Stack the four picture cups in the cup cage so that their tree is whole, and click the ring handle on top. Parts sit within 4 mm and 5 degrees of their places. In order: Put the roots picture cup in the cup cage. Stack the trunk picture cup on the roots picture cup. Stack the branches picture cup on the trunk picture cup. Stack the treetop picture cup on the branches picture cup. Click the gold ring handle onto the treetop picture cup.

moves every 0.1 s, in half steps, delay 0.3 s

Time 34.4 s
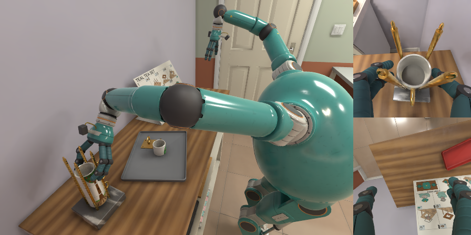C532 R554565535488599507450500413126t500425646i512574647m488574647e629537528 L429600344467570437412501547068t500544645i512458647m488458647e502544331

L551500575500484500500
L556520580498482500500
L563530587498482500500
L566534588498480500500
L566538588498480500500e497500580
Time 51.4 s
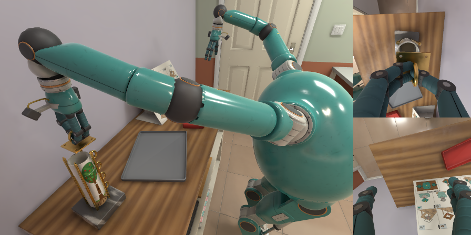C532 R553565535488599507450500413126t500425646i512574647m488574647e629537528 L428572343491599505412489546000t500505644i512494646m488494646e502543332

hold
L502504498
L503510497500502502500
L503516497
L502520498
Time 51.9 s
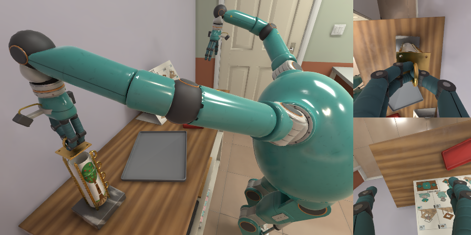C532 R554565536488599507450500413126t500425646i512574647m488574647e629537528 L427573341490599505412489546000t500505644i512494646m488494646e502543332

L500518500
L500512500
L502508502
L502508500
L500506500
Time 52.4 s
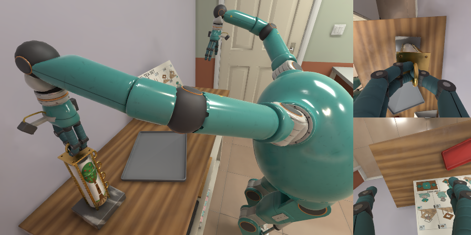C532 R554565536488599507450500413126t500425646i512574647m488574647e629537528 L428577340490599505413489547000t500505644i512494646m488494646e503545326

hold
hold
L500506500
L500512500
L500518498
